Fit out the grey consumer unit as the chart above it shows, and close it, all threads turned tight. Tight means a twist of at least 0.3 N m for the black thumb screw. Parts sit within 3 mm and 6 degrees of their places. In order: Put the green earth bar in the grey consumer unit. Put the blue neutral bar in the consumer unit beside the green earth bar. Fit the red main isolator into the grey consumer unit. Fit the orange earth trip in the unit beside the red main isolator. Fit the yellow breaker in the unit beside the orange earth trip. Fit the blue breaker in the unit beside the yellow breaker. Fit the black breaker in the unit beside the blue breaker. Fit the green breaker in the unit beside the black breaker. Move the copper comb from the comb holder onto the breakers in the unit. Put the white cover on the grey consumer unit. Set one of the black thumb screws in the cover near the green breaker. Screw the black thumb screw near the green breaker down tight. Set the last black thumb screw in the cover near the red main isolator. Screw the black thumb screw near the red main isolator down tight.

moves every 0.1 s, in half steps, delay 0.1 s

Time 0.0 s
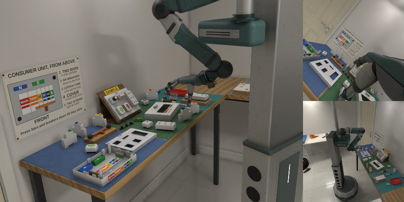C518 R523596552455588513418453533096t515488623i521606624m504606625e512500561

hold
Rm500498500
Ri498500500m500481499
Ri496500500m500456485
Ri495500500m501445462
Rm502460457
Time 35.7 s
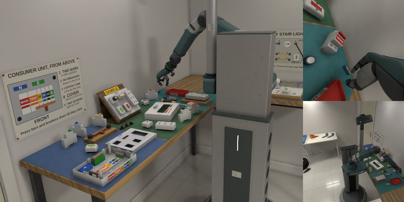C518 R512628738515591539406501534012t515527624i515567625m507543574e575520661

R462534544
R476522528
R488510512
hold
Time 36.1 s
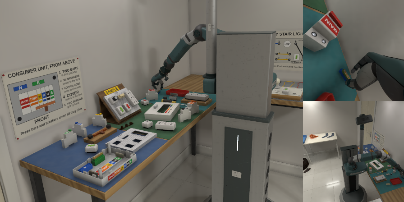C518 R503637748515590540406501534012t515527624i515567625m507543574e570536665

R498498500
hold
hold
R503500495
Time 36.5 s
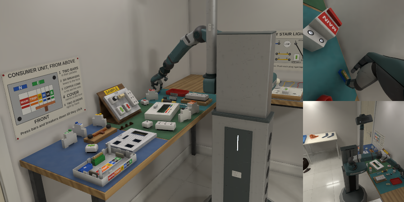C518 R503637748515590540406500534012t515527624i515567625m507543574e570537666

R505500493502498500500
R503508495
R502516498
R502520500
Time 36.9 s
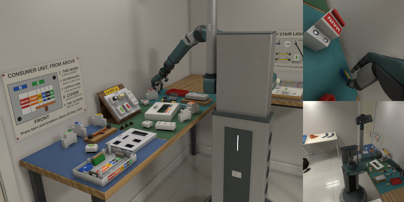C518 R503639747515590541406500533012t515527624i515567625m507543574e570537666

R502518500t500506500i500496500
hold
R500502500t500505500i500495500
Rt500505500i501495500
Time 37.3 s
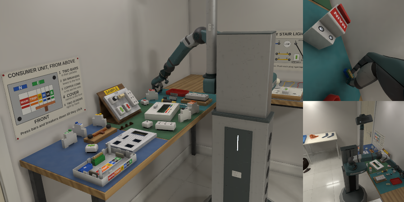C518 R504641748515590541406500533006t515532624i515563625m507543574e570539666

Rt500504500i501495500
Rt500505500i501495500
Rt500505500i500495500
Rt500503499i500497499
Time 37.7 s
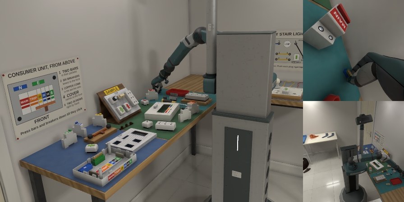C518 R503641748515590541406500533000t515536625i516558626m507543574e570539666

Rt501509497i501491497m500500498
Rt502515494i503486494m500500497
Rt502516493i503484493m500500497
Rt502517494i503483494m500500497
